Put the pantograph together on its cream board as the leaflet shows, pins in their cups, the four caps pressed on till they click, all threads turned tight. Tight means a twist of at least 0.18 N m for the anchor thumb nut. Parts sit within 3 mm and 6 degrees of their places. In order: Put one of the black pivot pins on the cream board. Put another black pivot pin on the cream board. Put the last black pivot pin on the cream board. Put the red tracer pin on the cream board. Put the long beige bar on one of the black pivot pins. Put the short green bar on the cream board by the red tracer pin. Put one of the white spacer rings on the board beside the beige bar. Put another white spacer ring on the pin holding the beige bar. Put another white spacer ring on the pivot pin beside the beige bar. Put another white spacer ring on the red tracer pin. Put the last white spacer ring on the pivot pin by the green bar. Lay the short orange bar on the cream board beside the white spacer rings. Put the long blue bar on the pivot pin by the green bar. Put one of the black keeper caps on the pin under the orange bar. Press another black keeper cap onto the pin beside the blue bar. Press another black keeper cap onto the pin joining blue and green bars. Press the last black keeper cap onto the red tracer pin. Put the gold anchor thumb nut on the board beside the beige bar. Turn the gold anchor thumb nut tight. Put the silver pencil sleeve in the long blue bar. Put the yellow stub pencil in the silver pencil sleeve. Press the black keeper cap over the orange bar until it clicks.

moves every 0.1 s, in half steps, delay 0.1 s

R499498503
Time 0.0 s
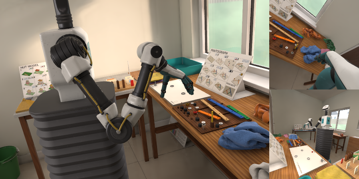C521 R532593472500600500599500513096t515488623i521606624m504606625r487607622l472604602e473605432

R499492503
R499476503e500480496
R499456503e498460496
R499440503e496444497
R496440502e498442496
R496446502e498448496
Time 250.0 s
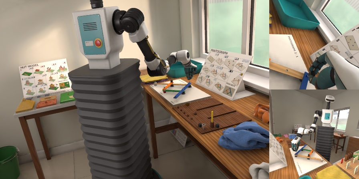C521 R584639656501600504561497579008t515534624i524557625m505558625r490543556l478542551e520590572

R497514499502500499500
R498510501
R497508499
R497506499
hold
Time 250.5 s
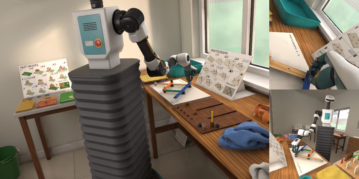C521 R584643656501600504561496579008t515534624i524557625m505558625r490543556l478542551e519590572

hold
hold
R497502499
R498506501
R498510501
R498510501
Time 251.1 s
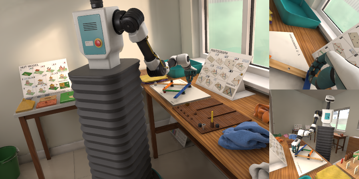C521 R584644656501600504561496579008t515534624i524557625m505558625r490543556l478542551e519590572

R497510499
R496514497t502519493m500491496
R496516497t502522491i498490496m500490495
R496518497t502523491i497489496
Rm500489495
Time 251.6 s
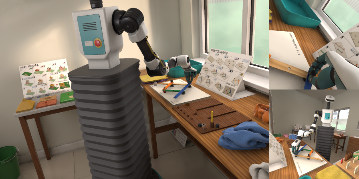C521 R584645656502600505561495579008t515534624i524556625m505558625r490543556l478542551e519590573

hold
hold
R496504497t501518494i499492497m500492497
R496496497t500506498i500497499m500497499
R496494497t500499500i500501500m500501500
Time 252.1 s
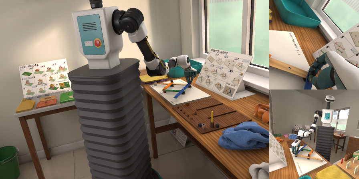C521 R584645656502600505561495579008t515534624i523556625m505558625r490543556l478542551e519590573

R497496499t500497500i500503500m500503500
Rt500495500i500505500m500505500
R497494499t500495500i500508500m500506500r500498504l500498504
R497492499m501505500r500499504l500499503
R497486499i500505500m501504500r500498507l501498506
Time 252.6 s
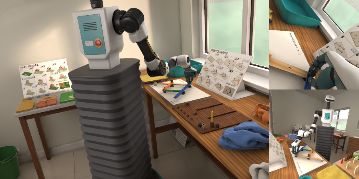C521 R584645656501600504561496579019t514529624i524562625m505563625r490542557l478541552e519590573

R497468499l501500503
R495450494r500500504l500500503
R485444469r500500502l500500502
R474454440498498501500r500500502
R462472412496496500500
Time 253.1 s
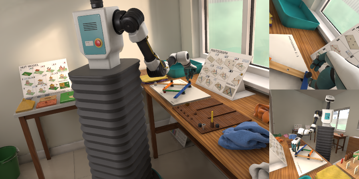C521 R583638655501600505561496579025t514527624i524567625m506567625r490541564l478540557e519591570

R457486396496496500500r500500502l501500501
R453498387496496502500
R452498385496496502500
R452498390496494502500l500499501
R456498397496496502500
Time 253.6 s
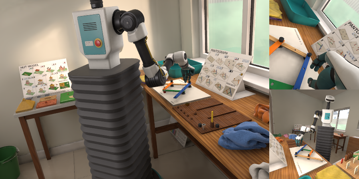C521 R574635631501600502559498581025t514527624i524567625m506567625r490540566l479540559e515598545

R462498410496496502500
R468498427
R480498458
R490500485
hold
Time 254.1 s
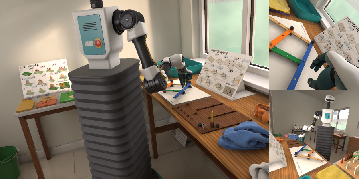C521 R565634611500600501557499582025t514527624i524567625m506567625r490540566l478539560e513595521

hold
hold
hold
hold
R501498502
hold
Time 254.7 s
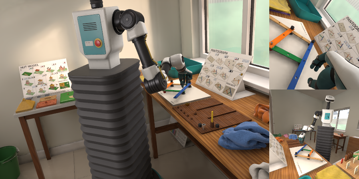C521 R565635611500600500557500582025t514527624i524567625m506567625r490540566l478539560e513595521

hold
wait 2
B500500495
B500500485
R498498501 B500500473
B500500462
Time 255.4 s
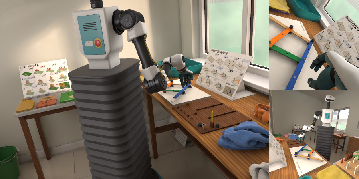C521 R567635609500600500558500581025t514527624i524567625m506567625r490540566l478539560e513595520

B500500452
B500500443
B500500435
B500500428
B500500422
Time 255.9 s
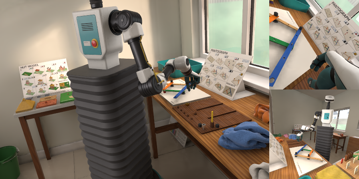C521 R574635585500600500574500568025t514527624i524567625m506567625r490540566l478539560e502595507

B500500419
B500500418
B500500417
B500500418
B500500421
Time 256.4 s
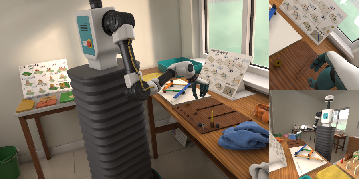C521 R576635548500600500590500543025t514527624i524567625m506567625r490540566l478539560e485595495

B500500425
B500500431
B500500440
B500500448
B500500457
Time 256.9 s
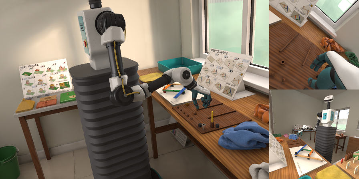C521 R570635519500600500598500522025t514527624i524567625m506567625r490540566l478539560e471595489

B500500468
B500500480
B500500491
hold
hold
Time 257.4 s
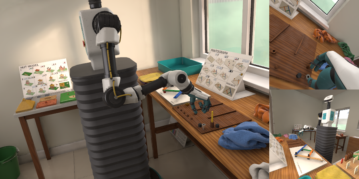C521 R565635507500600500599500511025t514527624i524567625m506567625r490540566l478539560e463595488

R501516506 B500500500
R502536513
R501556517
R502562519500498500500
R502562514
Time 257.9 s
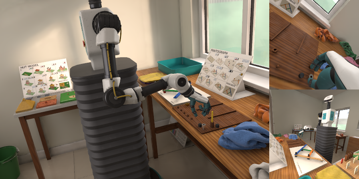C521 R565642509500600500599500511025t514527624i524567625m506567625r490540566l478539560e463597494

R502554510
R501544506
R500534504t501504500i500496500m500496500
R499522503
Ri500496500m500496500
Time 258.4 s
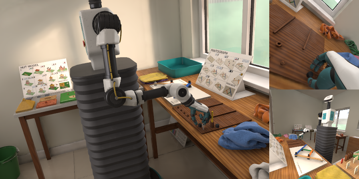C521 R566654511500600500599500512022t515529624i524565625m506565625r490540566l478539560e463598498

Rt500503500i500496500m500496500
Ri500496500m500496500
Rt500503500i500495500m500496500
Rt500501500i500495500m500496500
Rt500499500i499499500m500501500
